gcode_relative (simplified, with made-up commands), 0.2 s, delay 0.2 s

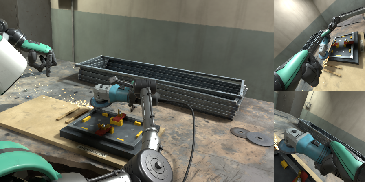R 773 47 98, 23 38 -89, 79 47 40, 18, tips 17 30 121, 20 70 123, 4 58 121, -12 64 120, -27 69 109. L 560 278 205, 19 -14 -97, -79 56 -24, 0, tips 21 -44 80, 18 -45 124, 6 -44 74, -10 -40 66, -23 -38 60. Base. Camera 6 -509 500, 77 53 -35, 59 -80 7

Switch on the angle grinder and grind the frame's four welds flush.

T1 G91 G1 X1.3 Y1.7 Z0.8 A0.0 B0.0 C0.0 S3.8
